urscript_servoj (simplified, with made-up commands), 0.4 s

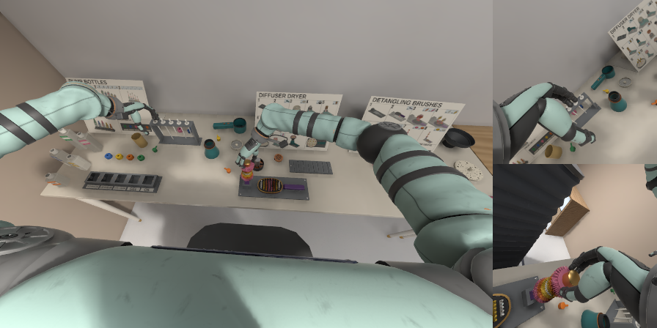R joints 67 25 -79 72 132 -73 -57, 401 21 225, -1 1 -100, -56 83 1, 32, tips 13 17 104, 20 61 105, 6 62 105. L joints 29 83 -37 103 92 -50 38, 471 378 338, -1 -19 -98, -99 11 -1, 61, tips 13 -3 105, 18 -76 105, 3 -76 105. Torso joints 435. Base. Camera 63 5 773, 52 3 -85, 7 -100 0
right: servoj([1.1682, 0.4304, -1.3735, 1.2610, 2.3059, -1.2710, -0.9991])
right: rq_move(153)
right: set_thumb([0.013, 0.017, 0.104])
right: set_index([0.020, 0.061, 0.105])
right: set_middle([0.006, 0.062, 0.105])
left: servoj([0.5057, 1.4486, -0.6445, 1.7952, 1.6133, -0.8770, 0.6629])
left: rq_move(63)
left: set_thumb([0.013, -0.003, 0.105])
left: set_index([0.018, -0.076, 0.105])
left: set_middle([0.003, -0.076, 0.105])
set_torso([0.435])
set_base([0.000, 0.000, 0.0000])

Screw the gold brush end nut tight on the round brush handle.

right: servoj([1.1845, 0.3589, -1.3558, 1.1408, 2.4068, -1.4711, -1.1393])
right: rq_move(154)
left: servoj([0.5066, 1.4488, -0.6449, 1.7989, 1.6100, -0.8781, 0.6683])
left: set_middle([0.003, -0.075, 0.105])
set_base([0.000, 0.000, 0.0002])
